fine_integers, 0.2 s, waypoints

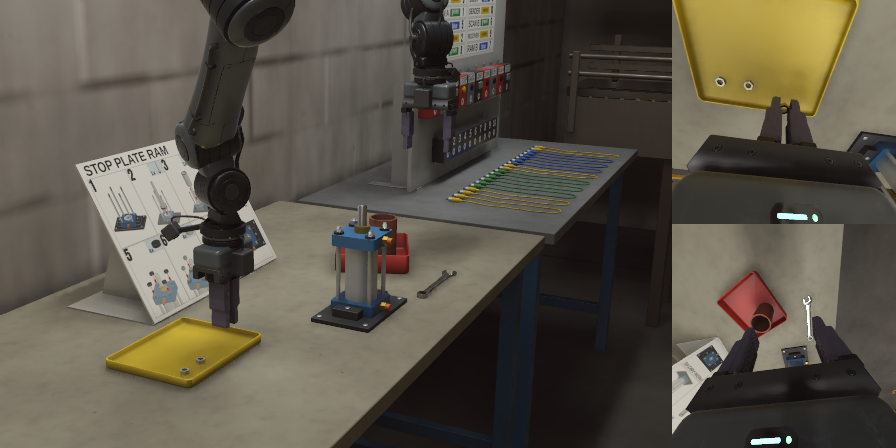R 303 -311 255, 0 0 -100, -100 0 0, 76. L 416 260 60, 0 0 -100, -2 -100 0, 12. Base. Camera -311 1336 564, 43 -86 -26, -89 -45 1
30333,-31105,25460,-22242,22174,-4,7565,41645,25959,5976,-31388,275,-78,1226,0,0,0

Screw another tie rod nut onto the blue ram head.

30348,-31118,25454,-22242,22175,-14,7566,40665,22924,8157,-30764,-6231,-69,828,3,-10,-2
